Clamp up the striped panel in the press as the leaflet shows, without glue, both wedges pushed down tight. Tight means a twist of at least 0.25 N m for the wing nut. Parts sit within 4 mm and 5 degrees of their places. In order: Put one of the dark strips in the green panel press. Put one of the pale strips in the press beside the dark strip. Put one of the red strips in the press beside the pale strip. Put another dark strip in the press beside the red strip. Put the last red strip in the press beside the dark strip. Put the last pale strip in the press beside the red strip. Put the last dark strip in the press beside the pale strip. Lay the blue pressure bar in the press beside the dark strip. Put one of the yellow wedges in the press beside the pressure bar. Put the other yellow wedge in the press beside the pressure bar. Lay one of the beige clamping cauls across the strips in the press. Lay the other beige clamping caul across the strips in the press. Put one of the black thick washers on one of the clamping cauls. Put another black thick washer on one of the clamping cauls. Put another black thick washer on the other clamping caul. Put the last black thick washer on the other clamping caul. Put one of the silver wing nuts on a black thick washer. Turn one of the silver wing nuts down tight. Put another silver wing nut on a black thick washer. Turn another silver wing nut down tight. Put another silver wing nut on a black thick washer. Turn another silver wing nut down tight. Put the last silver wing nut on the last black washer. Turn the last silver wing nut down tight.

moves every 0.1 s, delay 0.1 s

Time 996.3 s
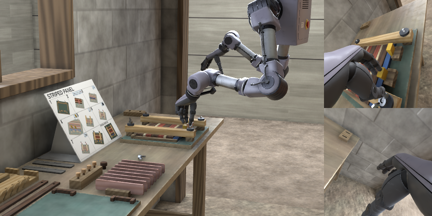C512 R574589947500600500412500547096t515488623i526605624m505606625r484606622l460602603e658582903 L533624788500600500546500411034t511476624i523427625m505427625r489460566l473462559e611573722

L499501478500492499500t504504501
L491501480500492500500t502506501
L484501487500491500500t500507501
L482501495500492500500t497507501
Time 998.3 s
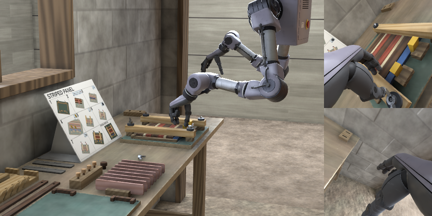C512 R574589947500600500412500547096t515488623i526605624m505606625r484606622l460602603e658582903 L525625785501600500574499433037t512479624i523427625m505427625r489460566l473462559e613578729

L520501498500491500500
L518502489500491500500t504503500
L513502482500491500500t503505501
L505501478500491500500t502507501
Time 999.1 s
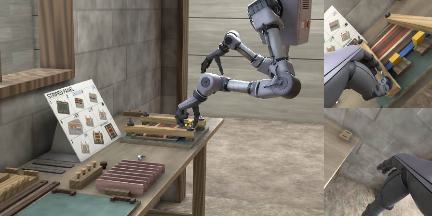C512 R575589947500600500412500547096t515488623i526605624m505606625r484606622l460602603e658582903 L531625777500600500589500455037t519479625i523427625m505427625r489460566l473462559e622573724

L481500505500492500500t495500499
L485500512500492500500t496496500
L491500517500492501500t497494500
L501500518500491501500t500491500
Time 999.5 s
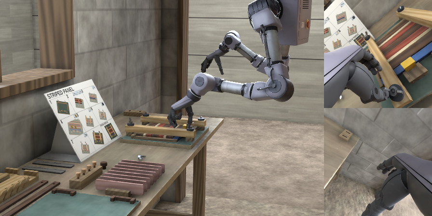C512 R575589946500600500412500547096t515488623i526605624m505606625r484606622l460602603e658582903 L523625777501600500594499466046t513488624i523427625m505427625r489460566l473462559e618578731

L509500515500492500500t503490500
L508500510t508493500
L504498505t508496500
L500492502t509498500
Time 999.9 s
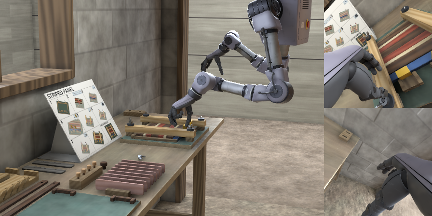C512 R574589946500600500412500547096t515488623i526605624m505606625r484606622l460602603e658582903 L525625782500600499597499476036t508478624i523427625m505427625r489460566l473462559e622583744

L501488500500499500500t508501500
L510488493t505503500
L518492488t501504500
L523498486t498506501
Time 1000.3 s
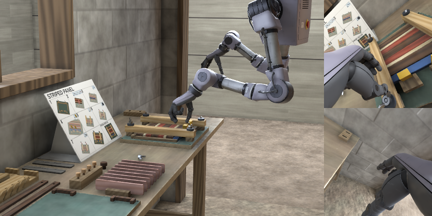C512 R574589947500600500412500547096t515488623i526605624m505606625r484606622l460602603e658582903 L526621782500600500597500476032t519474623i523427625m505427625r489460566l473462559e623582742

L521500488t496503501
L512500493
hold
hold
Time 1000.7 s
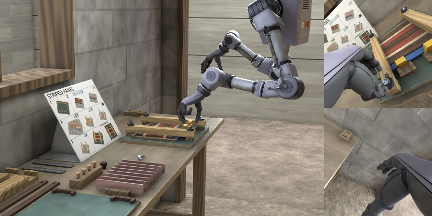C512 R575589946500600500412500547096t515488623i526605624m505606625r484606622l460602603e658582903 L534620777500600499597500476038t516480625i523427625m505427625r489460566l473462559e630577734

hold
L500503500500505500500t500497500i500502500m500502500
L500505500500509500500t500494500i500505500m500505500
L500506499500506500500
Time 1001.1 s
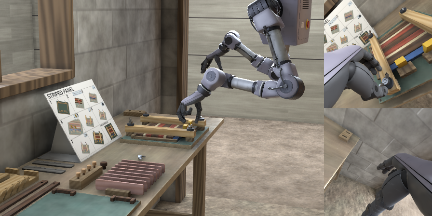C512 R575589947500600500412500547096t515488623i526605624m505606625r484606622l460602603e658582903 L534621777500600500596500473037t515479625i523427625m505427625r489460566l473462559e629576733

L500507500t500495500i500505500m500505500
L500507501t500495500i500505500m500505500
L499506501500502500500t500499500i500502500m500502500
L499504500500511500500t501489497i500505499m500505498r500500499
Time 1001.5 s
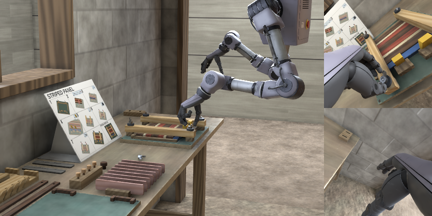C512 R575589947500600500412500547096t515488623i526605624m505606625r484606622l460602603e658582903 L534624777500600500595500468024t515473625i522433625m505433625r489460566l473462559e629576731

L499501500500521500500t500499500i500501500m500501500r500500501
L499499499500525500500t500493498i500503499m500503499r500500499
L499500500501526500500t500494498i500503499m500503499r500500498l500500498
L500500500501527500500t500491498i500505499m500505499r500500497
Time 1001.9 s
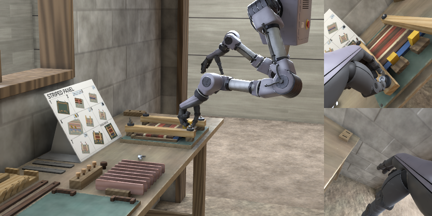C512 R575589946500600500412500547096t515488623i526605624m505606625r484606622l460602603e658582903 L534625777500600499583499445017t516468624i522436625m505436625r489460566l473462559e622571721

L499499500500527500500t499491498i500505499m500504499r500500497l500500497
L499500501500526500500t499491497i499507498r500500497
L499500501501526499500t499491497i499507498m500502499r500500497l500500498
L499500501501527499500t498494498i500505499m500500501r500500497l500500498
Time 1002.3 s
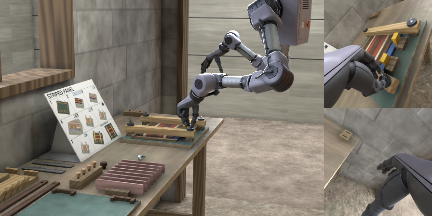C512 R575589947500600500412500547096t515488623i526605624m505606625r484606622l460602603e658582903 L533625777500600499556499417012t517466624i522436625m505441623r489460562l473462556e610562709

L499500502500526500500t498497500i500504500m500498501r500499497l500500498
L500499502500523500500t497499500i500503500l500499498
L500500501500520500500t496499500m500497501r500499499
L500500501500517499500i500502499r500500501l500499500
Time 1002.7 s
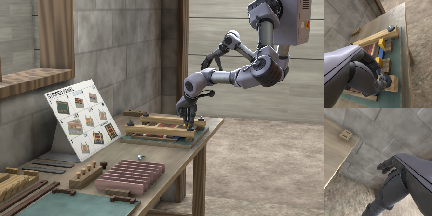C512 R574589947500600500412500547096t515488623i526605624m505606625r484606622l460602603e658582903 L533625778499600499521499402015t518468624i522436626m505440624r488459558l473462554e598557705

L501500501500515499500t495499499r500500503l500500502
L501501500500511500500t496499499m500498500
L501500500500507500500r500500503l500501502
L501500500500506499500t496499500i500502500r500501502l500501502
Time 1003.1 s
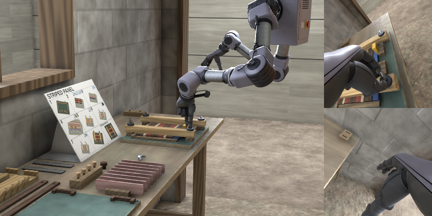C512 R574589947500600500412500547096t515488623i526605624m505606625r484606622l460602603e658582903 L533625778499600499500499400017t519469624i522435625m505438625r488459561l473461555e593558706

L501500500500505499500t496498500r500501502
L501500500500505500500t496495499i500504499m500502500r500500501
L501501500500506500500t495496499r500499499l500499499
L501501500500505499500t495497499i500503499m500501500r500499498
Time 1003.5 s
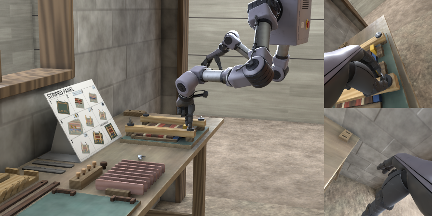C512 R574589947500600500412500547096t515488623i526605624m505606625r484606622l460602603e658582903 L533624778499600499494499400018t521469624i522435626m505437625r489460563l473462557e592558707

L501500500500505499500t495498499m500499500
L502500500500505500500t494499499i500502499r500501500
L502500500500505500500t494499500i500502500r500501501l500501501
L502500500500505500500
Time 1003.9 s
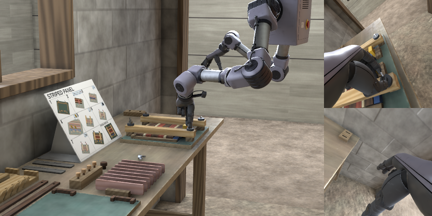C512 R574589947500600500412500547096t515488623i526605624m505606625r484606622l460602603e658582903 L533625778500600499487499401018t521469624i522435625m505438625r489459561l473461556e591559708

L502500500500505500500t495494499i500504499m500501500
L501501499500505499500t495495499r500499499l500499499
L501501499500505499500t494496499i500503499
L502500500500505500500t494498499
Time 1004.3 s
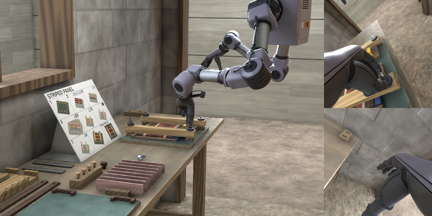C512 R574589947500600500412500547096t515488623i526605624m505606625r484606622l460602603e658582903 L533625778500600500482500402017t521469624i522435626m505438625r489460562l473462556e590560709

L502500500500505500500i500503499m500499500
L502501500500505500500t494499499r500501501l500501501
L502500500500505500500t494499500i500502500r500501502
L502500499t494498500i500502500
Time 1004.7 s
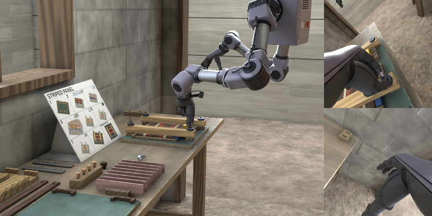C512 R574589947500600500412500547096t515488623i526605624m505606625r484606622l460602603e658582903 L533625778499600500476499403018t522470624i522435625m505438625r489459561l473461556e590561710

L502500499500502499500t494494498i500504499m500502499r500499500
Lt494494499r500499498l500499498
Lt494496499i500503499m500501500
L502500499500499500500t495497499m500499500
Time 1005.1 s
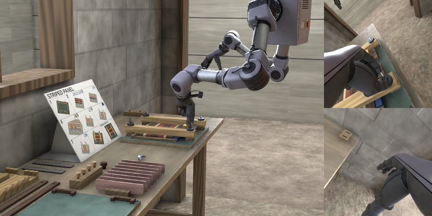C512 R574589947500600500412500547096t515488623i526605624m505606625r484606622l460602603e658582903 L533625778500600500474500403017t522469624i522435626m505439624r489459562l473462556e589562710

L502499499500487500500t495499500i500501500m500497501r500500501l500500501
L501496498500476500500t494503500i500498500m500494501r500501503l500501503
L501481498500482500500t494506500i500496500m500493501r500501505l500501504
L497467499500492500500t496507500i500496500l500501504
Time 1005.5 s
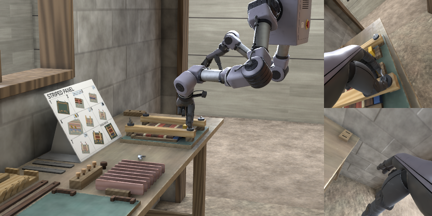C512 R575589947500600500412500547096t515488623i526605624m505606625r484606622l460602603e658582903 L533624778500600499493499400019t519469624i522434626m505436625r489459562l473462556e592558706

L480468495500493500500
L463476491501489500500t500502500i500499500
L451487488501484500500
L445494485500482500500
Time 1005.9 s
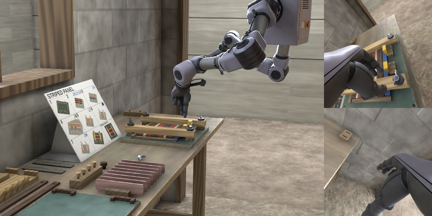C512 R574589946500600500412500547096t515488623i526605624m505606625r484606622l460602603e658582903 L525612775500600499508499400030t515476624i522431626m505431625r489460566l473463560e580539697

L444498485500482500500
L443498484500481501500
L444498481500480501500
L446499476499478500500
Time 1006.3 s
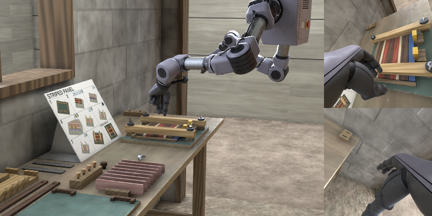C512 R575589947500600500412500547096t515488623i526605624m505606625r484606622l460602603e658582903 L501609769500600500535500406030t515476624i522431626m505431625r489460566l473462560e575547704

L457500466499477500500
L468502455499475501500
L484503445499474501500
L496504440499475501500
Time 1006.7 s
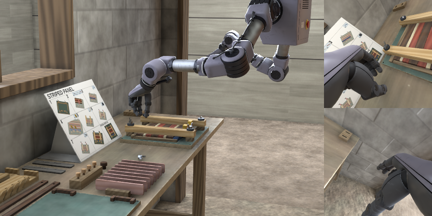C512 R574589947500600500412500547096t515488623i526605624m505606625r484606622l460602603e658582903 L481609754501600500565499424030t515476624i522431626m505431625r489460566l473462560e570549707

L502505439499476501500
L503507443500477501500
L503520451500481501500
L503534461500485500500
